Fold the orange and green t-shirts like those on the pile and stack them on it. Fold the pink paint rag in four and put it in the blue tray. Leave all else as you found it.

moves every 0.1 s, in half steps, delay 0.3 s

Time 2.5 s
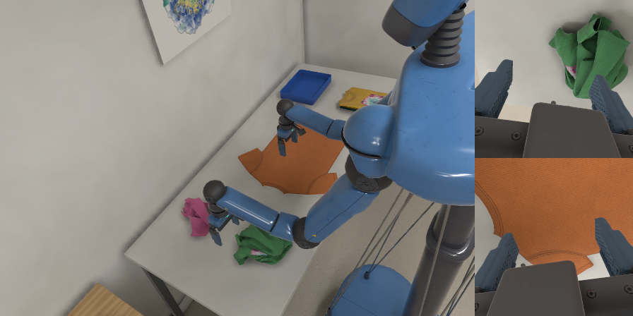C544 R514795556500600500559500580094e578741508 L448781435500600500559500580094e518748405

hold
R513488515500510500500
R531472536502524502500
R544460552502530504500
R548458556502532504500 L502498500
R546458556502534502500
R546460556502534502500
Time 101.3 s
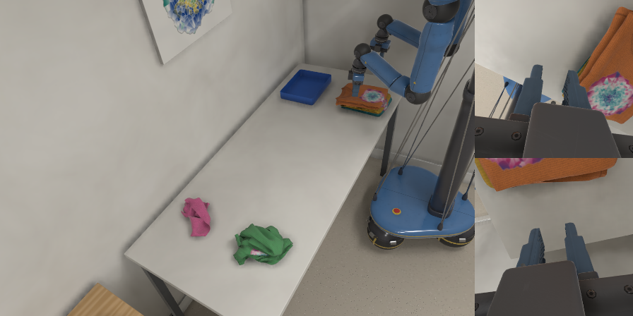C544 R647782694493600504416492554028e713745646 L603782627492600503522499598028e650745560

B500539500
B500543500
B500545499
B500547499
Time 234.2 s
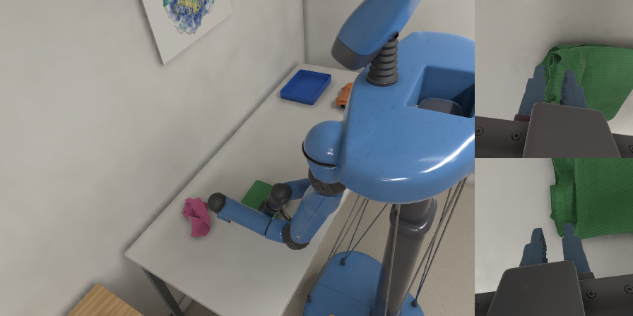C544 R478814469462592512552511585023e573776492 L449815486513590541548458577022e511775423

hold
hold
hold
hold
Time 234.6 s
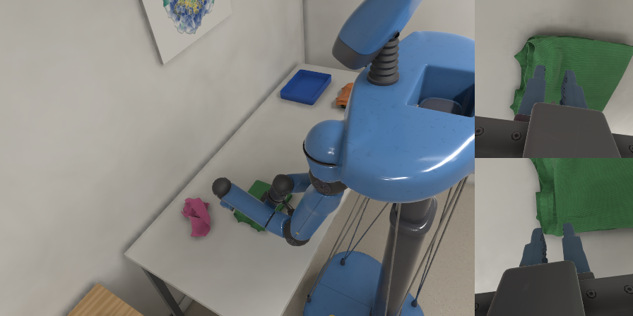C544 R481808473464592516552505585023e573777492 L452808490510592537549462579022e511774425

hold
R502498502
hold
hold
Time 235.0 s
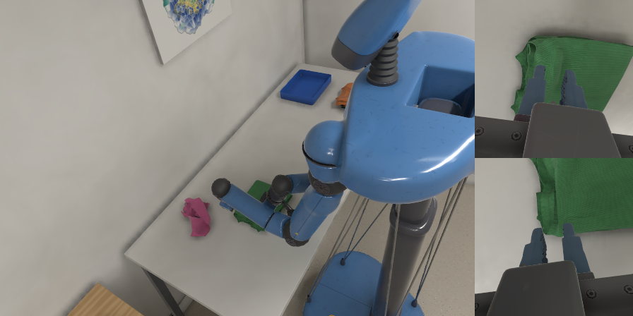C544 R481808473464592517552505585023e573776492 L452809489511592538549462579022e511774425

R504500504500500500524 L504500504498500500525
R518502527498500500500 L516500529490500505500
R532502551496500500500 L530502556481500509500
R539502563494500498500 L539502569477500510500
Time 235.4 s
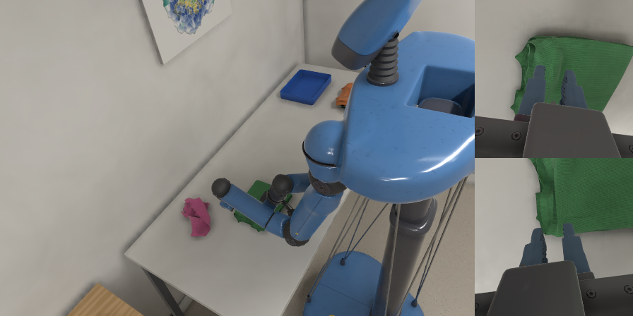C544 R481808473464592517552505585023e574777493 L452809490511592537549463579022e511774425

R539502565494500498500 L539502571477502512500
R537502563494500500500 L537502569477502512500
R537504561494500500500 L535502565479500510500
R538506559494500498500 L535504565479500510500
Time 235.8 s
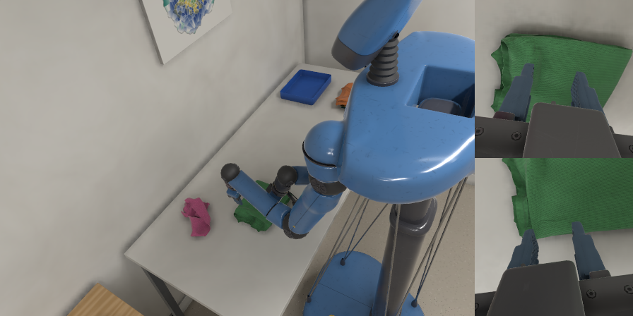C544 R489809486465593513552508585047e583778498 L460809504503598522552480583047e511772434

R538510559494500498500 L535508565479500510500
R536520559 L535520565481500509500
R536530559496500500500 L533530563483500509500
R534532557496500500500 L533534563483500509500
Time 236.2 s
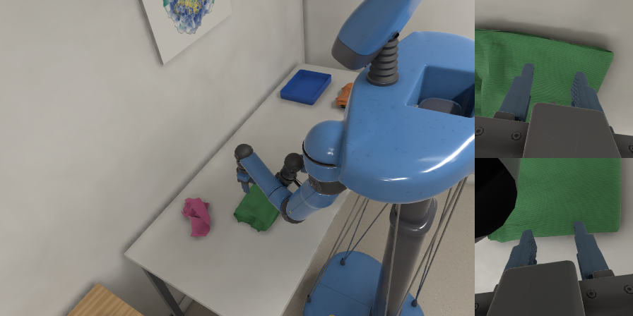C544 R498810499466594508552512585047e594779500 L468811518495600505553498585047e511767448

R530530552496500498500 L532532559485500507500
R520520532 L520518534492500503500
hold
hold
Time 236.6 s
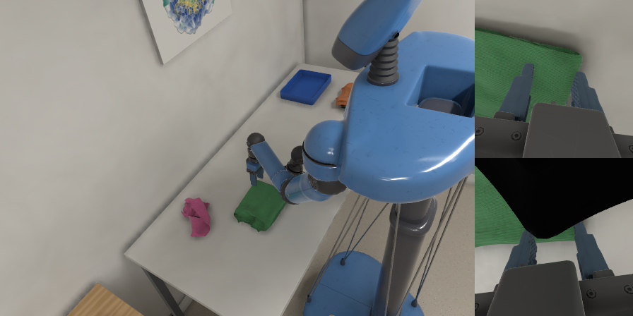C544 R505817512467594505552514584047e602778499 L475818532489599492552513584047e513758463

L498500498
hold
hold
R500530502 L500528502
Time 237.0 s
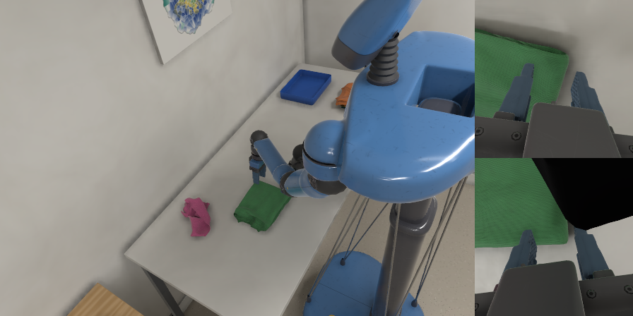C544 R506818513467594505552514584047e603778499 L476819533489599491552514584047e513756465

R498556502 L500556500
R500550500 L498550498
R500530498 L498530500
R500514498 L500514500
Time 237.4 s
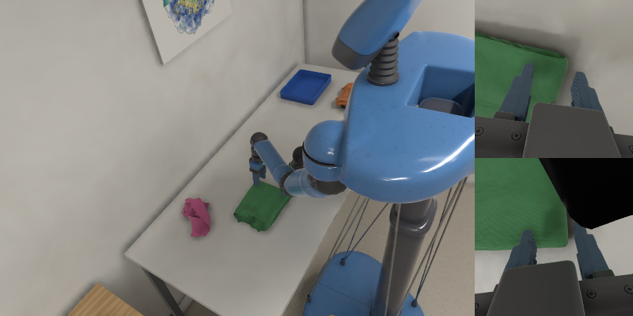C544 R506824513467594505552514584047e603778499 L476825533489599490552514584047e512756466

hold
hold
hold
R498504498500500500460 L498506496500500500460
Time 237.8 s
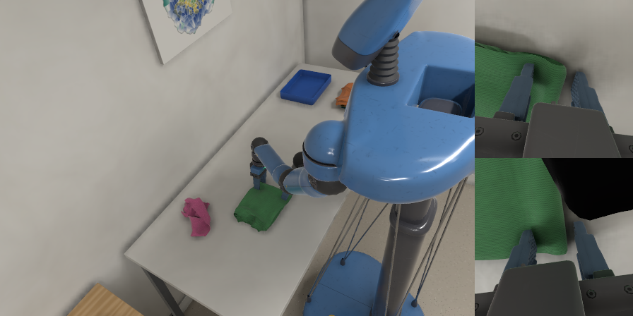C544 R506828513467594505552514584047e604778499 L476828533488599491552514584047e512755467

R496504494500500500460 L497506492500500500460
R495504492498500500460 L495506490500500500460
R493504489 L493506489
R491502487498500500460 L495506490502502498465
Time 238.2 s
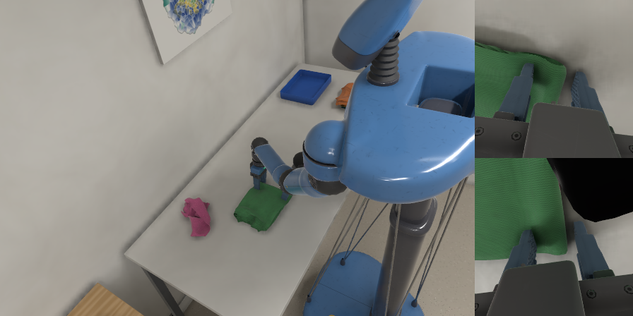C544 R506828513467594506552513584048e604778499 L476828533488599491552514584047e512755466

R495502492500500500490 L497506490
R498504498500500500492 L496508494500500500500
hold
R500506502500500500495
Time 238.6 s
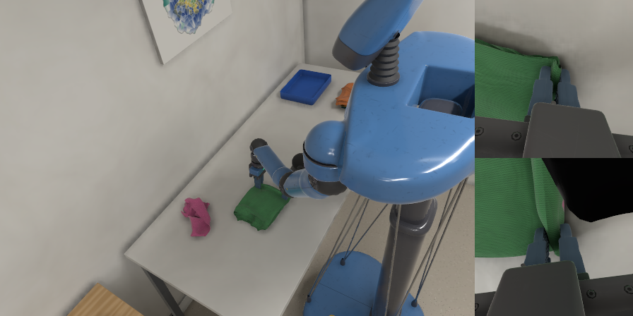C544 R504828510466594505552514584009e603778499 L474828531488599492553513584010e512757464

R500504500500500498495
hold
hold
hold
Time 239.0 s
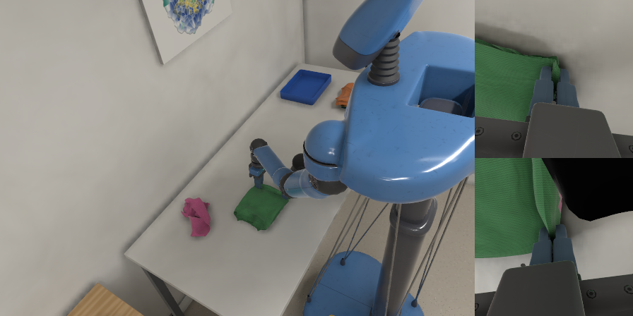C544 R504828510466594505552514584006e603778499 L474828531488599491552514584008e512757464

hold
hold
hold
R500502502 L498506498
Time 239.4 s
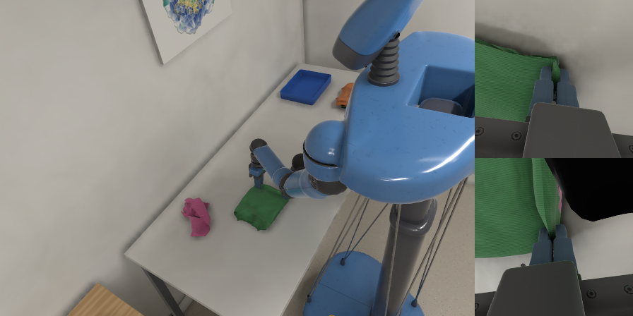C544 R504828510466594505552514584007e603778499 L474828531488599491552514584008e512757464

R500494502e502488500 L498496498e500490498
R500480502e502474500 L498482498e500474498
R500464500500500500500e502462500 L498468498e500462498
R502452500e500458500 L500454498e500460498
R502446500e500458500 L502444498e500460498
R500452500e498458500 L502450498e500460500
